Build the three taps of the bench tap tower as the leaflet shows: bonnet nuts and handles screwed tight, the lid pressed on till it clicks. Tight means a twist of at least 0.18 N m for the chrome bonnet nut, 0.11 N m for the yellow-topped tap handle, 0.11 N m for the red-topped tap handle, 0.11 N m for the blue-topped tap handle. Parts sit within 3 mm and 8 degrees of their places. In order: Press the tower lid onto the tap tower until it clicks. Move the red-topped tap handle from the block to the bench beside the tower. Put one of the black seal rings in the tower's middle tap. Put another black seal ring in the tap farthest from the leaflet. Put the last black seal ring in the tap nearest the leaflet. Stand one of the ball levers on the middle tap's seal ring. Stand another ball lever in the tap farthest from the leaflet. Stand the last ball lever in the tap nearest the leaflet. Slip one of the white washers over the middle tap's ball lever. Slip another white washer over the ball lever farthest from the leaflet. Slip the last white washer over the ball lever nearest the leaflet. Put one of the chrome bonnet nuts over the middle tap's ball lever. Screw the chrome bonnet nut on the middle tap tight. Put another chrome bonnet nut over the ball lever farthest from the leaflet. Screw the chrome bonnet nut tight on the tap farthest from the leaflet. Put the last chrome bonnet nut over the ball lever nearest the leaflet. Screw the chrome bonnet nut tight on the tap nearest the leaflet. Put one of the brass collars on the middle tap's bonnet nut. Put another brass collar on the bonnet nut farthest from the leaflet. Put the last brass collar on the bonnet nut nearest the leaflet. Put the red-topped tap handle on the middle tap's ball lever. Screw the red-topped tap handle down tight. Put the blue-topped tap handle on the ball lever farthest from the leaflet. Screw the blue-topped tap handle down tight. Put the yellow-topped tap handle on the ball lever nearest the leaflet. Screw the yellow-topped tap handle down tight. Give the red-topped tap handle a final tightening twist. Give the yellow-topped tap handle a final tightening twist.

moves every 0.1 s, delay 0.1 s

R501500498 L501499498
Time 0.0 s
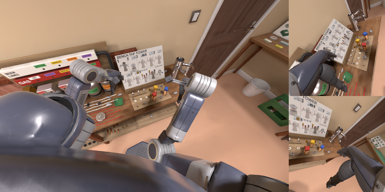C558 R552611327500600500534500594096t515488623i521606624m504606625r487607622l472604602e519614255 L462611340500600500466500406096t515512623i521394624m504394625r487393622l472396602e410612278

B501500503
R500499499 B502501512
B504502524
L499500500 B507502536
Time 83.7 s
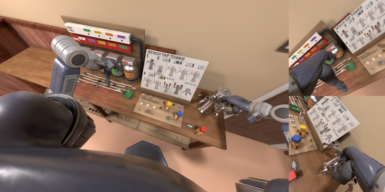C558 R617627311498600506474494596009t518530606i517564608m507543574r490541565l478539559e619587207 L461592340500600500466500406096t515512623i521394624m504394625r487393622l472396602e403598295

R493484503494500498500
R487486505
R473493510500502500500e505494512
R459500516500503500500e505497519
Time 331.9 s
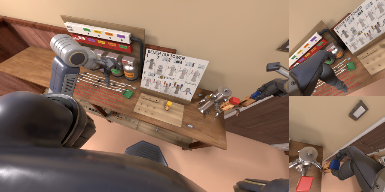C558 R639596312499600500586501552026t513525624i524565625m507567625r491541558l479540552e628542219 L461591340500600500466500406096t515512623i521394624m504394625r487393622l472396602e403597296

R498499500500548500500t507535486r499501499l500501499
R499499499500542500500
R499499499499532500500t512535486m498480491r499501499
R498499499499518500500
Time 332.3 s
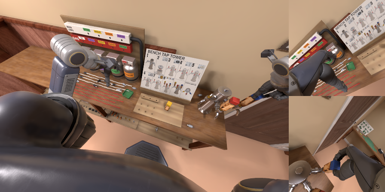C558 R640596312500600501600500494025t509526624i524564625m507568626r490541557l479541552e627542236 L461591340500600500466500406096t515512623i521394624m504394625r487393622l472396602e403597296

R498499498500505500500t514535486m498479491r500502499l500501499
R498499498500487501500
R498499498499472501500t515535486e504507476
R499499499500462500500
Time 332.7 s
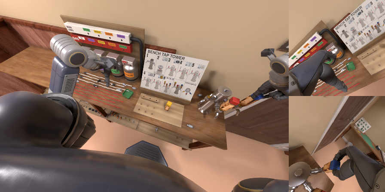C558 R639596312500600500599500511026t513526624i525565625m507567625r490543556l478542551e628543231 L461592340500600500466500406096t515512623i521394624m504394625r487393622l472396602e403597295

R499499499501458500500
R499499499500462500500
R499499499500471500500i497481493m499483492e499510475
R499499500501484500500
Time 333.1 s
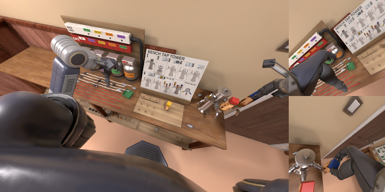C558 R639596312500600500579501562025t521525625i524566625m507564625r490543556l478542551e628549217 L461592340500600500466500406096t515512623i521394624m504394625r487393622l472396602e403598296

Rt501536485m499485493
R499499499
Rt499536486
hold
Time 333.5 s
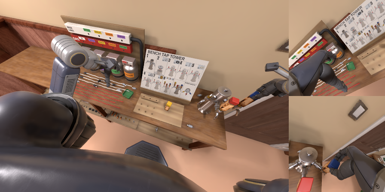C558 R639597312500600500576500565025t521525625i524567625m506564625r490543556l478542551e628549216 L461592340500600500466500406096t515512623i521394624m504394625r487393622l472396602e403598295

hold
R500499498
hold
Rt500535486
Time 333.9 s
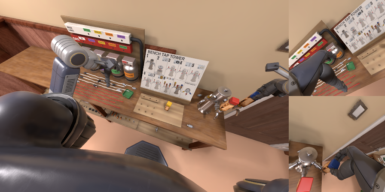C558 R639596312500600500576500565025t520525625i524566625m506565625r490543556l478542551e628549215 L461592340500600500466500406096t515512623i521394624m504394625r487393622l472396602e403598295

hold
hold
R499498498t499527491i498486496m499488496
R499497498t500510498i499495499m500496499
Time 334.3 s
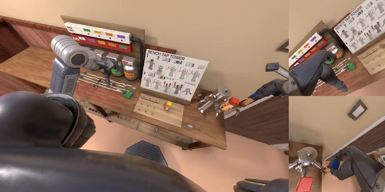C558 R639596312499600500576500565026t518525625i524566625m506565625r490543556l478542551e628549215 L461592340500600500466500406096t515512623i521394624m504394625r487393622l472396602e403598295

Rt501499500i500501500m500501500
R499497499t501498500i500502500m500502499
Rt501497500i500503500m500503500
R499498499t500497500i500504500m500503500
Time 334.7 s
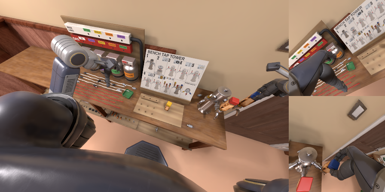C558 R639596312500600500576500565031t519522625i524569626m506568625r490543556l478542551e628549215 L461592340500600500466500406096t515512623i521394624m504394625r487393622l472396602e403598295

Rt498491499i500511500m500511500r500498504l500499504
Rt497493500i500508500r500499503l500499503
Rt497496500m500507500r500498507l501498506
Rr500500504l500500503
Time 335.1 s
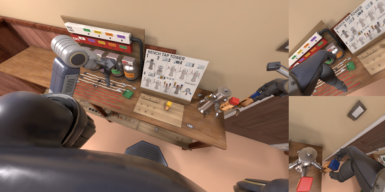C558 R639596312500600500576500565049t517514625i524578626m506578625r490541560l478540555e628549215 L461592340500600500466500406096t515512623i521394624m504394625r487393622l472396602e403598295

R500498499r500500504l500500503
R500492499t499501500r500500502l500500502
R499485499500499500500r500500502
R495479500500498500500e499488501
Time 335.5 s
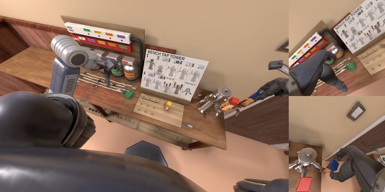C558 R639592312500600500576500566048t515515625i524578626m506578625r490541564l478540558e628548215 L461592340500600500466500406096t515512623i521394624m504394625r487393622l472396602e403598295

R490477501500496500500r500499501l501500501e499487501
R477486504500492500500r500499501e499491505
R463499506500488500500
R453510509500482500500r500500501l500499501
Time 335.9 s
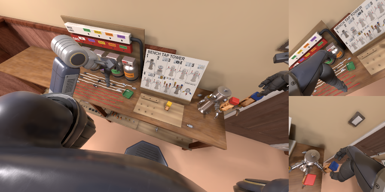C558 R630587314500600500567500574048t515515625i524578626m506578625r490540565l479540559e628544217 L461592340500600500466500406096t515512623i521394624m504394625r487393622l472396602e403597296

R448517510500477500500e503512508
R447522510500474500500e503514509
R448525509500472500500e502517513
R449526509500470500500e502522515
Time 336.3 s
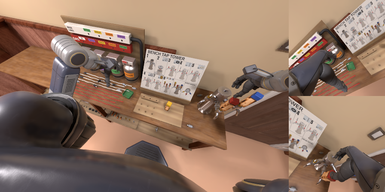C558 R607596319500600500534500594048t515515625i524578626m506578625r490540566l479539560e629550221 L461592340500600500466500406096t515512623i521394624m504394625r487393622l472396602e403597296

R451527509500469500500e501522517
R452528509501469501500e500522517
R452529509501469501500e499520521
R453530508500469500500
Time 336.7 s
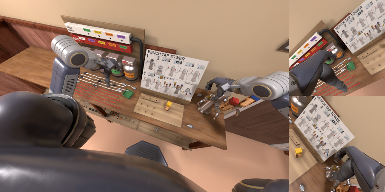C558 R586609323500600500487500599048t515515625i524578626m506578625r490540566l479539560e629559229 L461592340500600500466500406096t515512623i521394624m504394625r487393622l472396602e403598295

R454532508500469500500
R455533509501470500500
R455534508500471500500e490522533
R456536508500473500500e487520535
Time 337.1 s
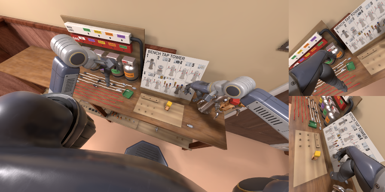C558 R565624328500600500444501583048t515515625i524578626m506578625r490540566l479539560e626569243 L461592340500600500466500406096t515512623i521394624m504394625r487393622l472396602e403597296

R458538508501475500500
R464538506501479500500
R471536504500484500500
R482527502500490500500
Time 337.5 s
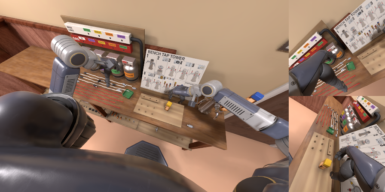C558 R549641331500600500420501560048t515515625i524578626m506578625r490540566l479539560e619580256 L461592340500600500466500406096t515512623i521394624m504394625r487393622l472396602e404598295

R492517500501495501500
R499508499501498501500e498503502
Re500498502
hold
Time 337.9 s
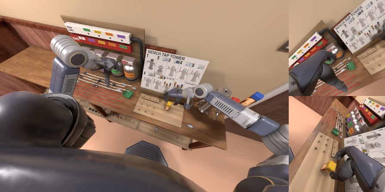C558 R547645331500600500417500556048t515515625i524578626m506578625r490540566l479539560e617582258 L461592340500600500466500406096t515512623i521394624m504394625r487393622l472396602e403597295

R500499499
R500501499
R500507499
R500513499
R499514499500501500500
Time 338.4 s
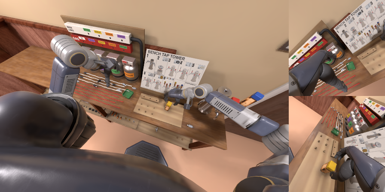C558 R547648331500600500418500557048t515515625i524578626m506578625r490540566l479539560e616584258 L461592340500600500466500406096t515512623i521394624m504394625r487393622l472396602e404597295

R499512499
R500509500
R500506500
hold
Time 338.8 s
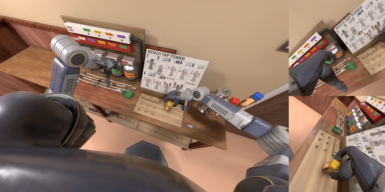C558 R547653332500600500418500557048t515515625i524578626m506578625r490540566l479539560e615586258 L461592340500600500466500406096t515512623i521394624m504394625r487393622l472396602e403597295

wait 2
R500500499
Rt500505500i500495500m500496500
Ri500494500m500495500
Rt500505500i500494500m500495500
